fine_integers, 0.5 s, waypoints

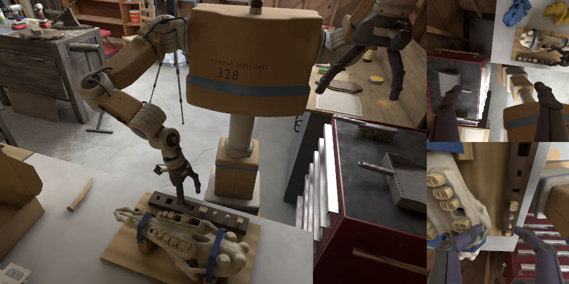R 350 -129 163, 6 34 -94, -99 17 0, 56, tips 0 -36 146, 0 36 146. L 341 228 575, 0 0 -100, 0 -100 0, 126, tips 0 75 146, 0 -74 147. Base. Camera 858 -9 806, -78 -9 -62, -15 99 3
35031,-12857,16316,-18336,21787,3279,5578,0,-3633,14589,0,3605,14620,34083,22770,57546,-31403,-10,46,12610,0,7456,14602,0,-7405,14655,0,0,0

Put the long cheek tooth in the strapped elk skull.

30340,-10460,8477,-18346,21765,3362,5539,0,-3689,14596,0,3606,14619,34072,22789,57540,-31404,-8,39,12610,0,7456,14602,0,-7405,14655,11,7,1
